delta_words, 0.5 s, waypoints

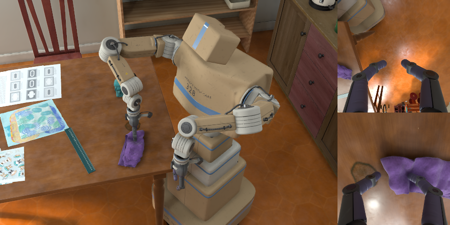R -150 1468 1281, 1 100 0, 5 0 -100, 57, tips 0 -36 146, 0 37 146. L 47 1329 900, -7 100 -3, 24 -1 -97, 30, tips 0 24 146, 0 -23 147. Base. Camera 2265, 1 72 70, 100 -1 0

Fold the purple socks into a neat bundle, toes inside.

R right 1 up 60 near 24 close 3t500500500i500498500 L right 0 tipaway 0 open 1t500500500i500499500 B500500501
